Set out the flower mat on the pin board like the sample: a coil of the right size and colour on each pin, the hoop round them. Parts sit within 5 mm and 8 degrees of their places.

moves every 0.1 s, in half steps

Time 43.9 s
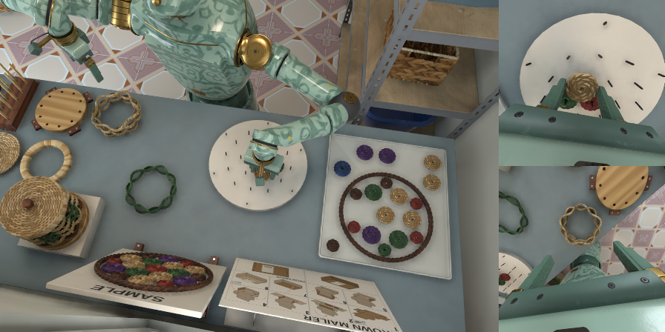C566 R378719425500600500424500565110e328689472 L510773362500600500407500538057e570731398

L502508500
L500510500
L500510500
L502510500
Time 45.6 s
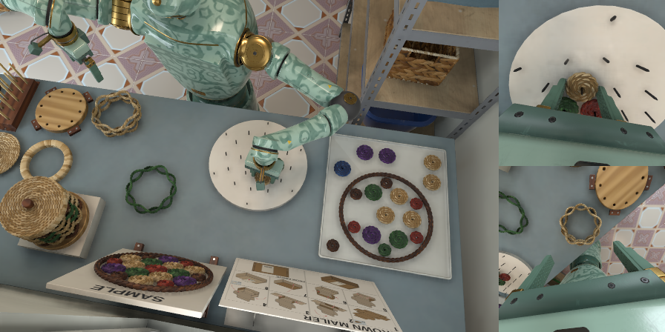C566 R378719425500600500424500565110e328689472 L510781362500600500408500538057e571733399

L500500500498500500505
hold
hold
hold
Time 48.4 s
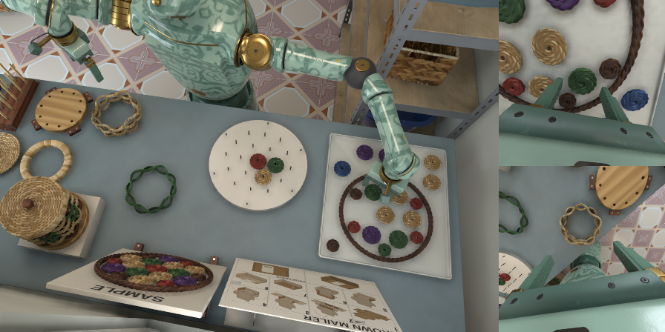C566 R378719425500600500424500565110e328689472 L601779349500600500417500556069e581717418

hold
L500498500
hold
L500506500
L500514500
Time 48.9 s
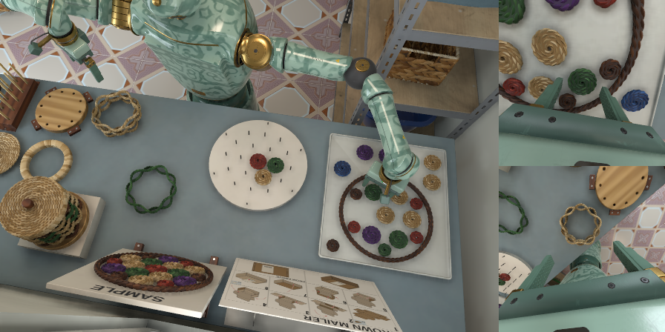C566 R378719425500600500424500565110e328689472 L601779349500600500417500556069e581717418

L500520502
L500522502
L500516500
L498510500
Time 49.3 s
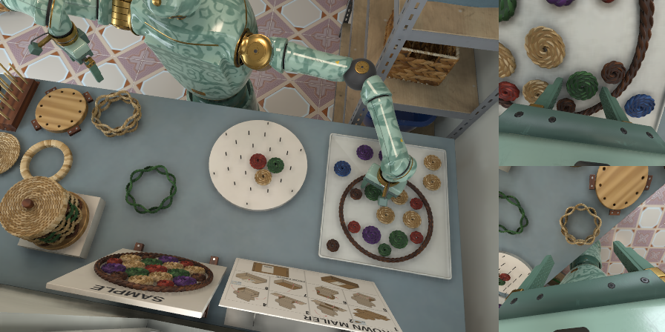C566 R378719425500600500424500565110e328689472 L601783349500600500417500556069e581718417

L498506502
L500502502
hold
L500498500500500500480
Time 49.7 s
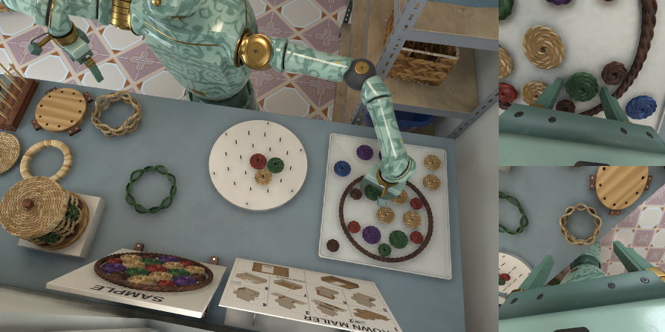C566 R378719425500600500424500565110e328689472 L601784349500600500417500556069e581718417

hold
hold
hold
hold
L500484500
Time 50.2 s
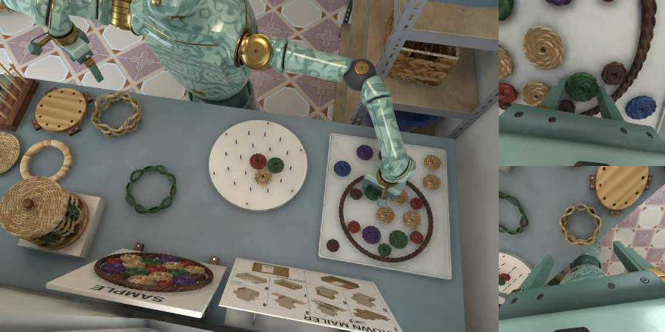C566 R378719425500600500424500565110e328689472 L601784349500600500417500556057e581718417

L500466502
L487444504500504500500
L469426508500512500500
L442436510500518500500e507490525
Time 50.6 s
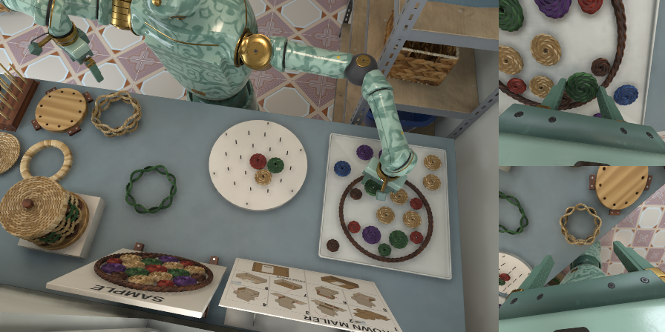C566 R378719425500600500424500565110e328689472 L596771349500600499421501561057e581715420

L415462514502520500500e506492527
L398484518502522500500
L392496519502524500500
L392498519500526502500
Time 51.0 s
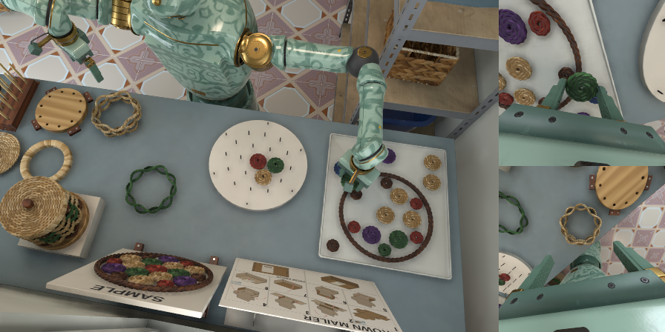C566 R378719425500600500424500565110e328689472 L575768353501600500432501573057e582713424

L390500519500526502500
L390500519502526502500
L390500519502526502500
L390500519500526502500
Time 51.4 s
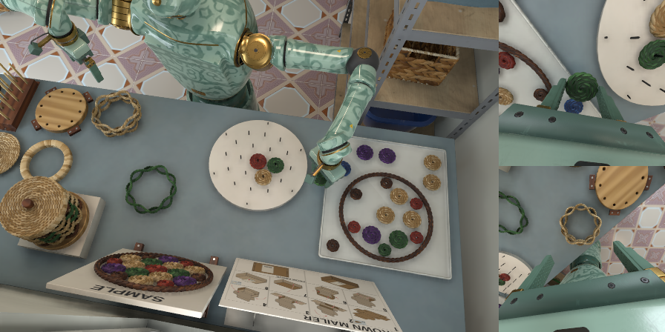C566 R378719425500600500424500565110e328689472 L552768357501600500447501585057e582713423

L390502519500526502500
L388500518502528502500
L390500519502528502500
L393500517500524500500
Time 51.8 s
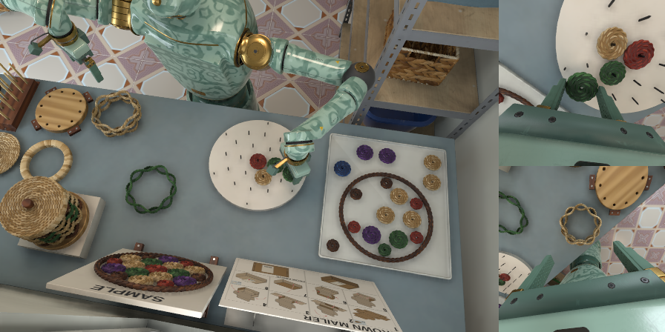C566 R378719425500600500424500565110e328689472 L529768360500600500464500593057e579718414

L392500519500524500500
L392500519500524500500
L392500519500522502500e446552422
L405504517500518502500e447538432
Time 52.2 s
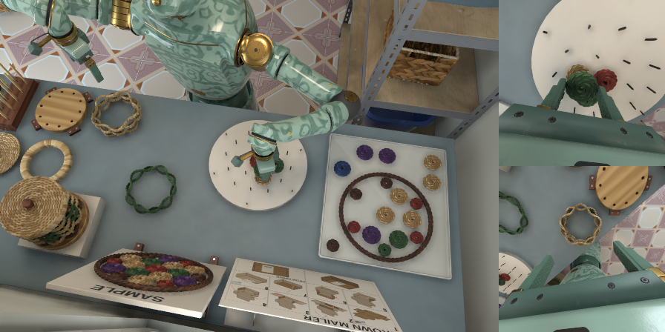C566 R378719425500600500424500565110e328689472 L507769364500600500480501598057e570730398

L419508515500516500500
L440516510502510500500
L465518505
L485514504500502502500
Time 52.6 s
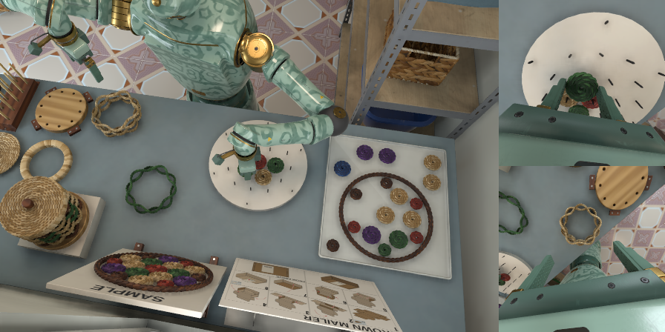C566 R378719425500600500424500565110e328689472 L496772366500600501486500599057e562735388

L495506503
hold
hold
L500500500
L500502498
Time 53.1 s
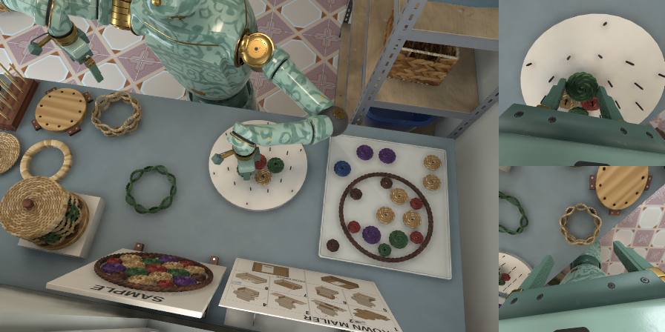C566 R378719425500600500424500565110e328689472 L495773366500600500487500599057e561736388

L500506498
L500508500
L500510500
L500510500
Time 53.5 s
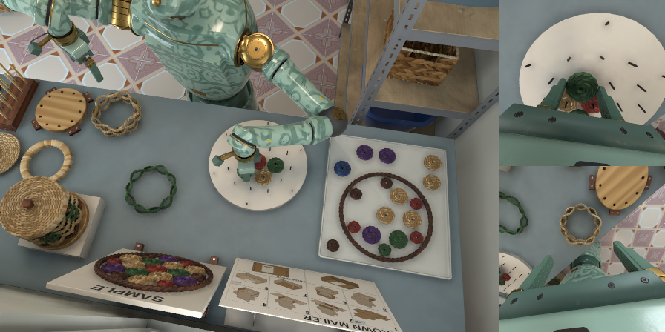C566 R378719425500600500424500565110e328689472 L495775365500600500487500599057e561737388

L500510502
L500510502
L502510500
L502512500
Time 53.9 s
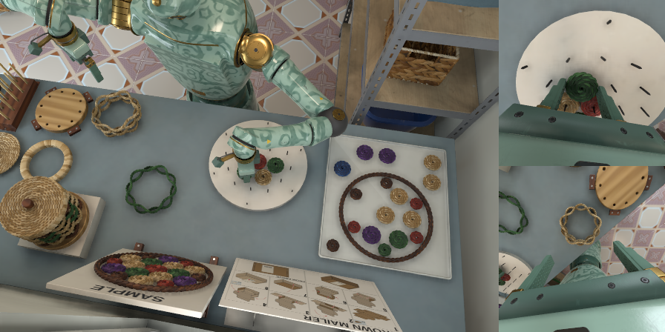C566 R378719425500600500424500565110e328689472 L495777365500600500487500599057e562738389

L500510502
L500510502
L500510502
L500510500
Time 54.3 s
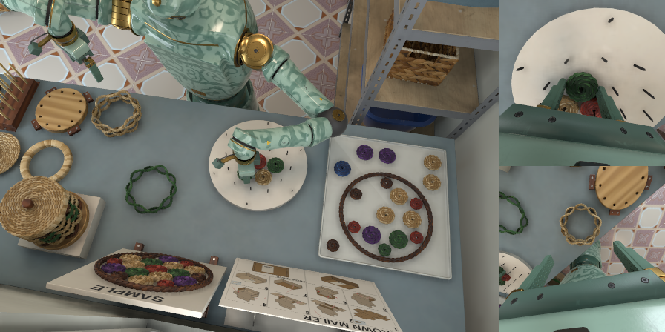C566 R378719425500600500424500565110e328689472 L495780366500600500487500599057e562739389

L500510500
L500508500
hold
L502502500
hold
L500500500
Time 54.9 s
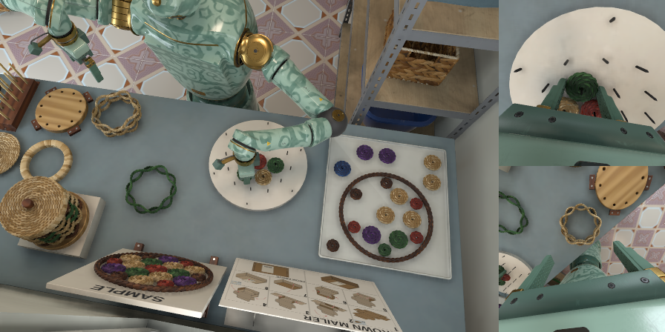C566 R378719425500600500424500565110e328689472 L495781365500600500487500599057e562740390

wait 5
L502500500500500500510
L502500500500500500505
hold
hold
hold
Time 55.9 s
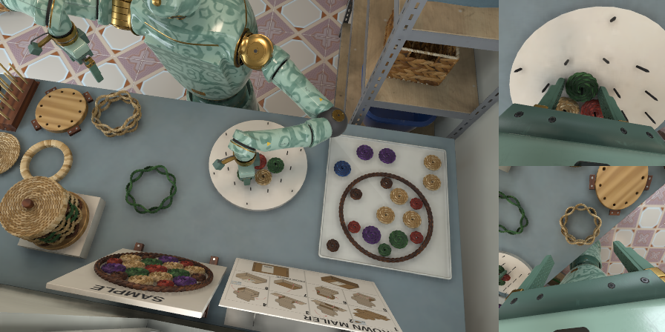C566 R378719425500600500424500565110e328689472 L495781365500600500487500599062e562740390

hold
L500496502
L500482502
L502462500
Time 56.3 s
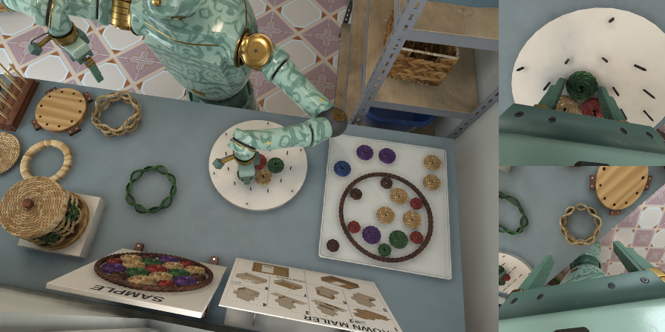C566 R378719425500600500424500565110e328689472 L495779365500600500487500599062e562739389

L523446497
L549438493500502500500
L578452489500504500500
L599476486500504500500
